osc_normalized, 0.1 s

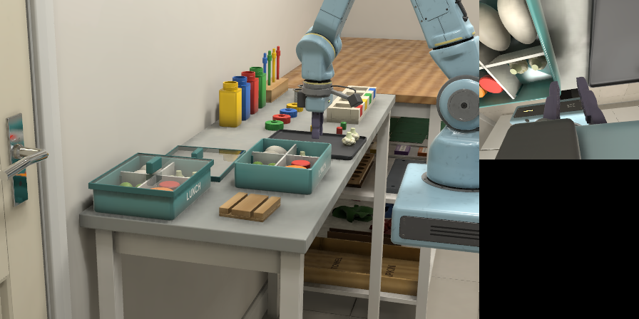R 386 -49 76, 0 1 -100, -1 -100 -1, 25. Base. Camera 54 1686 516, 27 -92 -28, -96 -28 0

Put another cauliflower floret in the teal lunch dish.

[-0.042, -0.155, 0.001, 0.000, 0.000, 0.000, 0.30, 0.000, 0.000, 0.000]
